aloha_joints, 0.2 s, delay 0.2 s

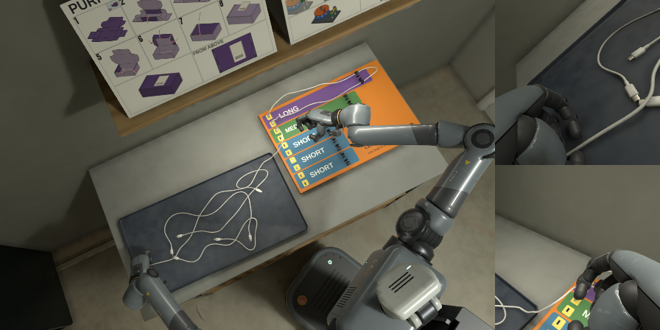R joints 42 112 -60 127 88 -19 57, 537 -335 177, 8 50 -86, 98 -18 -1, 13, tips 17 26 108, 26 67 109, 6 44 75, -13 40 66. L joints 58 55 -66 52 108 -42 -36, 713 383 5, 0 0 -100, -85 52 0, 6, tips 17 -31 107, 25 -62 108, 6 -44 75, -13 -41 67. Torso joints 648. Base. Camera 325 154 1508, 22 -19 -96, -78 -62 -5
[1.016, 0.958, -1.151, 0.902, 1.877, -0.741, -0.632, 0.06, 0.017, -0.031, 0.107, 0.025, -0.062, 0.108, 0.006, -0.044, 0.075, -0.013, -0.041, 0.067, 0.736, 1.954, -1.053, 2.209, 1.530, -0.327, 0.998, 0.13, 0.017, 0.026, 0.108, 0.026, 0.067, 0.109, 0.006, 0.044, 0.075, -0.013, 0.040, 0.066, 0.648, 0.000, 0.000, 0.000]

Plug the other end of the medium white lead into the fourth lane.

[1.015, 0.955, -1.150, 0.898, 1.877, -0.741, -0.635, 0.00, 0.017, -0.035, 0.107, 0.024, -0.056, 0.109, 0.006, -0.044, 0.075, -0.013, -0.041, 0.067, 0.736, 1.954, -1.053, 2.209, 1.530, -0.327, 0.998, 0.14, 0.017, 0.026, 0.108, 0.026, 0.067, 0.109, 0.006, 0.044, 0.075, -0.013, 0.040, 0.066, 0.648, 0.000, 0.000, 0.000]
